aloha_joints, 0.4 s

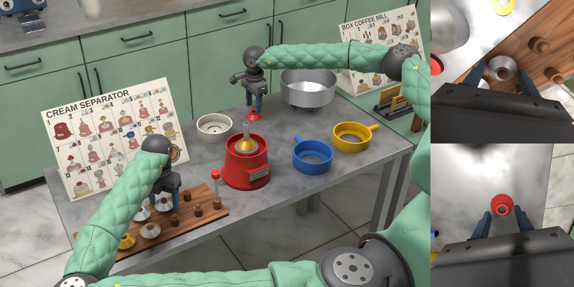R joints 103 20 -112 64 -71 80 -53, 992 -108 51, 0 0 -100, 100 5 0, 50. L joints 92 68 -91 114 -89 91 -6, 691 404 34, 0 0 -100, -78 -63 0, 70. Torso joints 462. Base. Camera -320 736 1046, 71 -36 -60, -48 -88 -3
[1.610, 1.193, -1.581, 1.986, -1.559, 1.582, -0.101, 0.64, 1.805, 0.357, -1.954, 1.121, -1.245, 1.395, -0.925, 0.46, 0.462, 0.000, 0.000, 0.000]

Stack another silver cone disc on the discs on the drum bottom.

[1.609, 1.192, -1.580, 1.984, -1.556, 1.583, -0.103, 0.44, 1.805, 0.357, -1.954, 1.120, -1.245, 1.395, -0.925, 0.46, 0.462, 0.000, 0.000, 0.000]
